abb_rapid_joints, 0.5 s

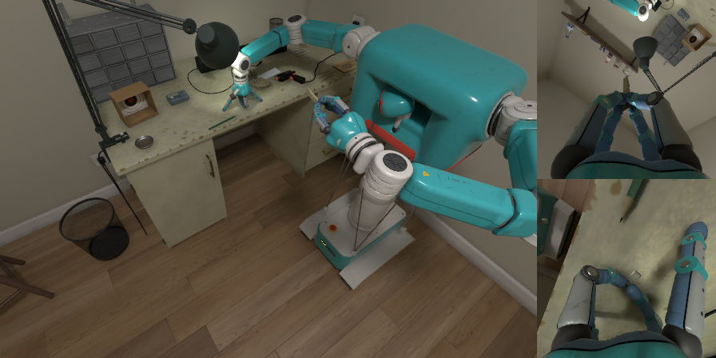R joints 5 81 -12 93 80 -80 106, 355 -588 751, -1 0 -100, -18 -98 1, 6, tips 0 -9 111, 90 0 114, 0 10 111, -89 0 114. L joints 88 54 -67 88 3 45 87, 488 10 1164, -14 -99 5, 14 -7 -99, 3, tips 0 8 122, 5 0 123, 0 -9 123, -5 0 123. Torso joints 356. Camera 881 372 1540, -37 -52 -77, -82 57 1
T_ROB_R: MoveAbsJ [4.9,81.4,-11.9,92.8,80.5,-80.1,106.4], vmax, fine, tool0;
T_ROB_R: g_MoveTo 5.8;
T_ROB_R: Set_thumb [0.0,-9.5,110.8];
T_ROB_R: Set_index [90.3,0.0,113.7];
T_ROB_R: Set_middle [0.0,9.7,111.2];
T_ROB_R: Set_ring [-89.5,0.0,114.3];
T_ROB_L: MoveAbsJ [87.9,53.6,-67.2,88.2,3.3,44.9,87.1], vmax, fine, tool0;
T_ROB_L: g_MoveTo 3.3;
T_ROB_L: Set_thumb [0.0,8.1,121.7];
T_ROB_L: Set_index [5.4,0.0,122.7];
T_ROB_L: Set_middle [0.0,-8.6,122.7];
T_ROB_L: Set_ring [-4.6,0.0,122.9];
Set_torso [355.8];

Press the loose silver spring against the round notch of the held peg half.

T_ROB_R: MoveAbsJ [4.6,82.8,-10.9,93.6,81.8,-81.1,106.7], vmax, fine, tool0;
T_ROB_R: g_MoveTo 0.0;
T_ROB_R: Set_thumb [0.0,-5.5,108.9];
T_ROB_R: Set_index [89.5,0.0,113.9];
T_ROB_R: Set_middle [0.0,1.4,105.7];
T_ROB_R: Set_ring [-85.7,0.0,116.3];
T_ROB_L: g_MoveTo 0.0;
T_ROB_L: Set_thumb [2.0,-15.9,102.8];
T_ROB_L: Set_index [-21.5,-4.0,100.9];
T_ROB_L: Set_middle [2.0,31.4,76.7];
T_ROB_L: Set_ring [22.4,-6.0,101.9];
